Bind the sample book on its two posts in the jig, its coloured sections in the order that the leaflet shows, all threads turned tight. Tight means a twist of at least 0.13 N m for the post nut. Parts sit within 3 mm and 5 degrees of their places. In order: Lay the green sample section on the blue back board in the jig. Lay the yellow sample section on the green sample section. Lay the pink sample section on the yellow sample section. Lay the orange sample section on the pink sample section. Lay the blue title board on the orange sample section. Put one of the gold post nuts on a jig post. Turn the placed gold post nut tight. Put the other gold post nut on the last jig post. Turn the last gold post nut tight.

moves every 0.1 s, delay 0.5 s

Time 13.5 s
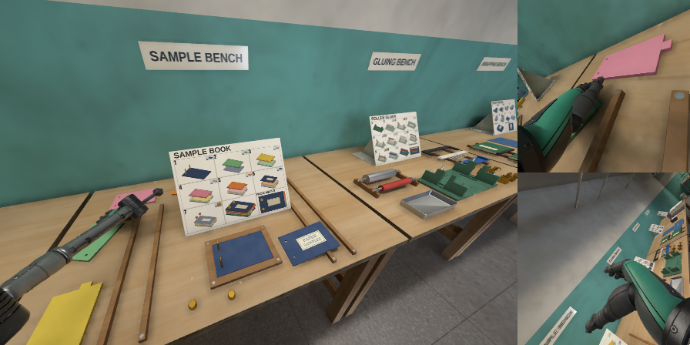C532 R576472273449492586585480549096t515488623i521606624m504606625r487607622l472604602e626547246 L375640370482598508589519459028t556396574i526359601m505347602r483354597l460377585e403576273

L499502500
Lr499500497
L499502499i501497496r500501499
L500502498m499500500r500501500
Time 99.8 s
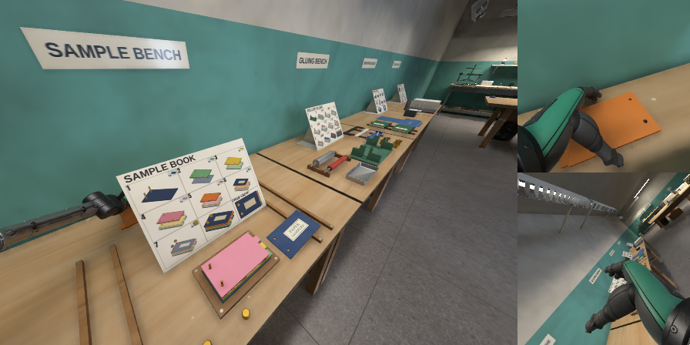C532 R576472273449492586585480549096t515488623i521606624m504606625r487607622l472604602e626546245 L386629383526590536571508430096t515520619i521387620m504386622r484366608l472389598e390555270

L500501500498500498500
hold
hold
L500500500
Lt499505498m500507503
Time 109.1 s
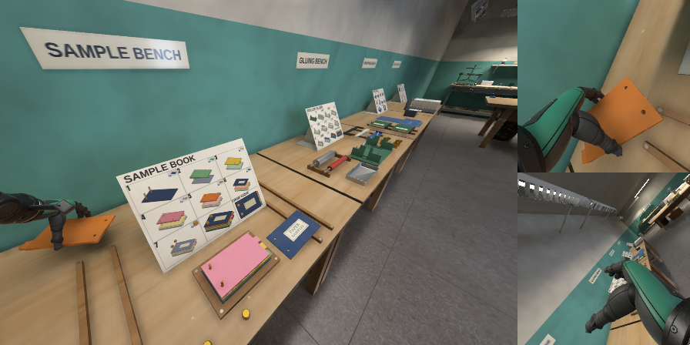C532 R576472273449492586585480549096t515488623i521606624m504606625r487607622l472604602e626546245 L361610340482598496514499401096t517508624i526392623m504392625r485366608l472389598e372542235

L519495470499521500500
L519496468499521500500e505506471
L520497467500520500500e506508471
L520497466500520499500e507509471
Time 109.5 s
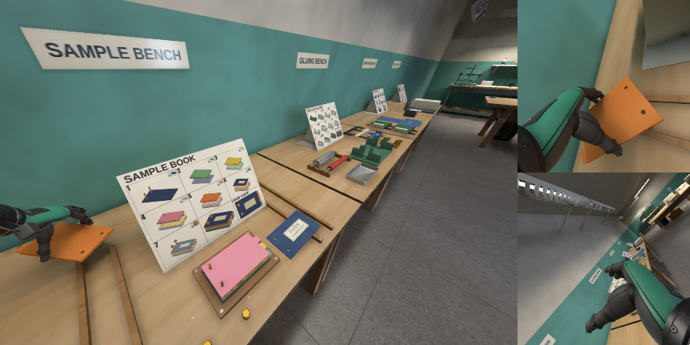C532 R576472273449492586585480549096t515488623i521606624m504606625r487607622l472604602e626546245 L368607330481598502485500401096t517508624i526392623m504392625r485366608l472389598e371543222

L520496465500520499500e508507472
L521498465499520500500e509508474
L523497466500520500500
L526498470499521500500
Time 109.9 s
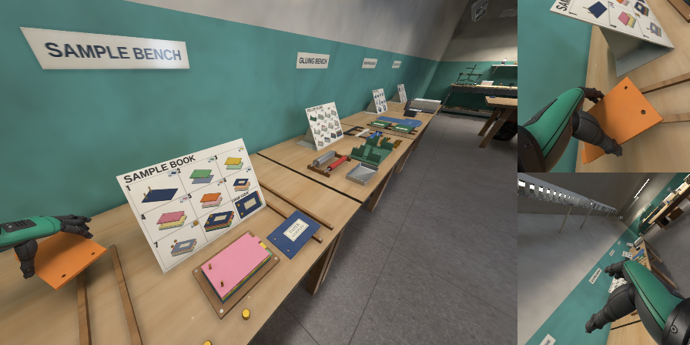C532 R576472273449492586585480549096t515488623i521606624m504606625r487607622l472604602e626546245 L375605317482598508457499410096t517508624i526392623m504392625r485366608l472389598e372545210

L529499475499521500500
L534500482499520500500
L538501488499520499500
L543502494498520499500
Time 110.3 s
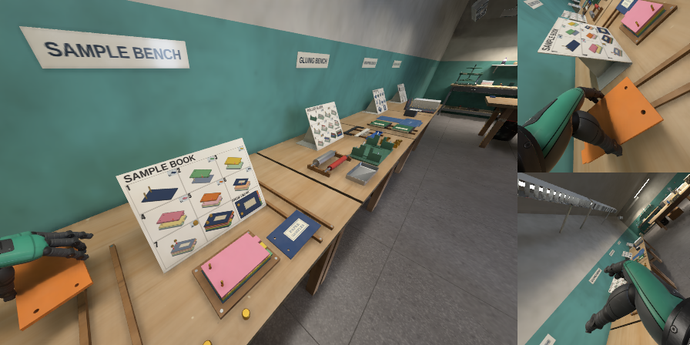C532 R576471273449492586585480549096t515488623i521606624m504606625r487607622l472604602e626546245 L384604303485598513433500426096t517508624i526392623m504392625r485366608l472389598e375548198

L546503498498520499500
L548503501499520499500e491498526
L548502503500520499500
L548502503500520499500
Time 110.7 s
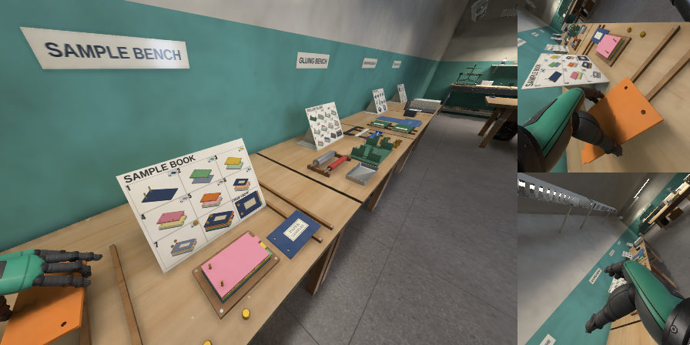C532 R576472273449492586585480549096t515488623i521606624m504606625r487607622l472604602e626546245 L396603293489598517414499448096t517508624i526392623m504392625r485366608l472389598e377549192

L549502502500520499500
L549502502501520499500
L549502502501520499500
L548502502502520499500
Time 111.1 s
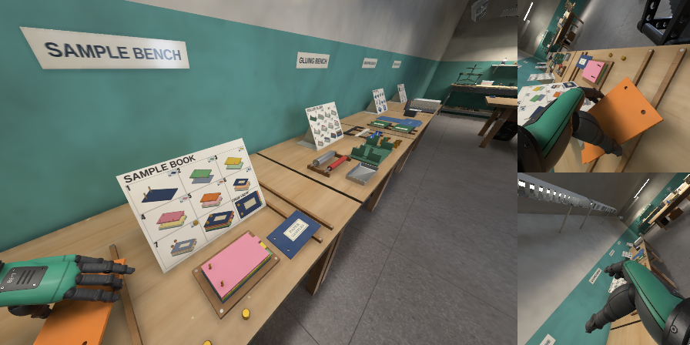C532 R576471273449492586585480549096t515488623i521606624m504606625r487607622l472604602e626546245 L414605291495598518403499475096t517508624i526392623m504392625r485366608l472389598e374548199

L548502504502520499500
L547501511502520499500e509488561
L546500519501520499500e517485568
L543499529501519500500e525489569
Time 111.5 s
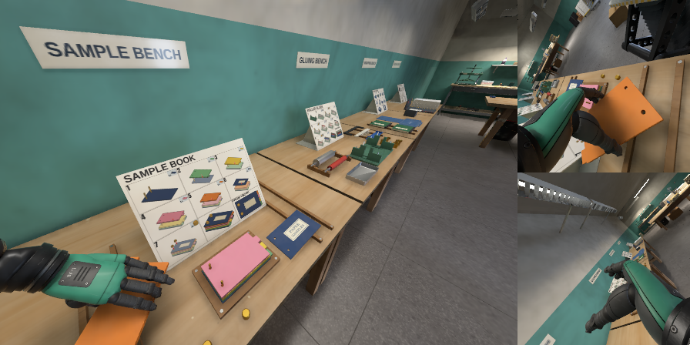C532 R576471273449492586585480549096t515488623i521606624m504606625r487607622l472604602e626546245 L435606292501598519400500504096t517508624i526392623m504392625r485366608l472389598e371545215

L541498537501518500500e532495566
L538497543501518499500e537499560
L534496546502517499500e541501553
L529497542501514499500e540503543
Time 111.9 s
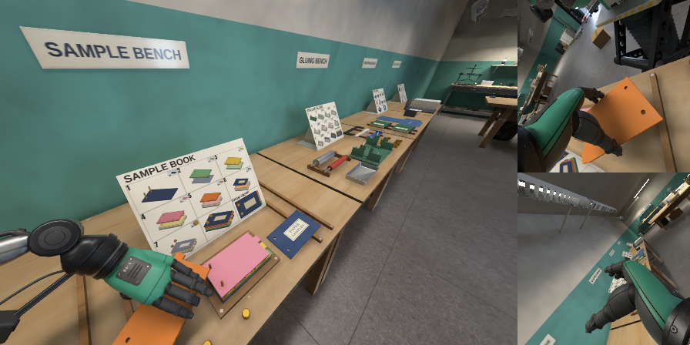C532 R576471273449492586585480548096t515488623i521606624m504606625r487607622l472604602e626546245 L456607294508598520406501533096t517508624i526392623m504392625r485366608l472389598e373541239

L525499535501511499500e537504534
L519501526501509499500
L513503518501506499500
L506504510501503500500
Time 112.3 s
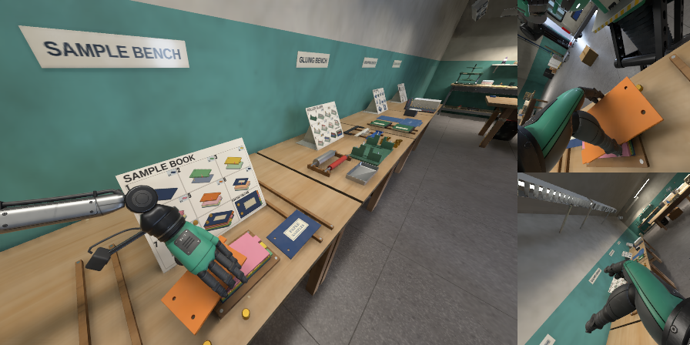C532 R576471273449492586585480549096t515488623i521606624m504606625r487607622l472604602e626546245 L473606308513598517418501558096t517508624i526392623m504392625r485366608l472389598e386537266

L502504503
L500502501501500500500
L500501500
hold
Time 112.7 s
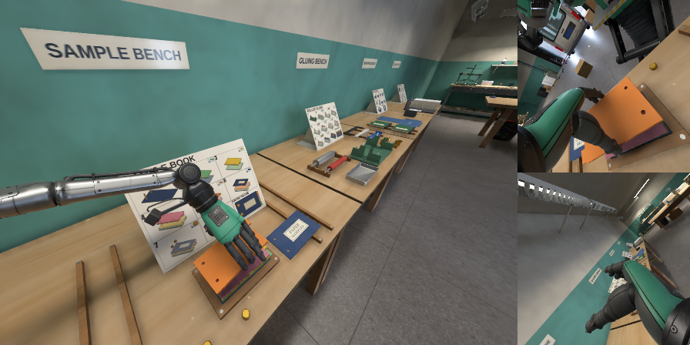C532 R576472273449492586585480548096t515488623i521606624m504606625r487607622l472604602e626547245 L484607323517597515430501571096t517508624i526392623m504392625r485366608l472389598e402540282

hold
hold
L498504498500500501500
L497507497500501501500
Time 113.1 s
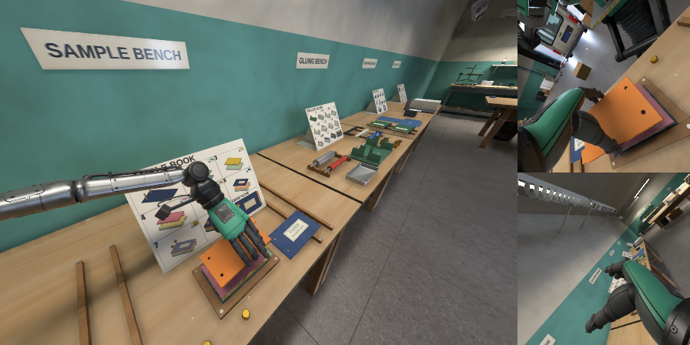C532 R576472273449492586585480549096t515488623i521606624m504606625r487607622l472604602e626547245 L486608326518597515432501574096t517508624i526392623m504392625r485366608l472389598e405541284

L497508497500501501500
L498507499
L499505499
L500503500
L500502500
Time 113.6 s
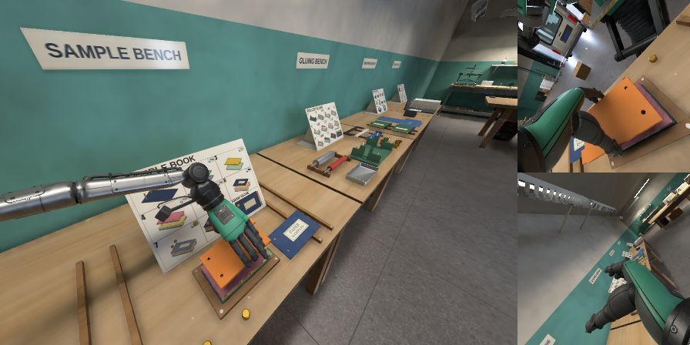C532 R576472273449492586585480549096t515488623i521606624m504606625r487607622l472604602e626547245 L486610325517597515432500574096t517508624i526392623m504392625r485366608l472389598e405541284

L500502500
L500502499
L500502500
hold
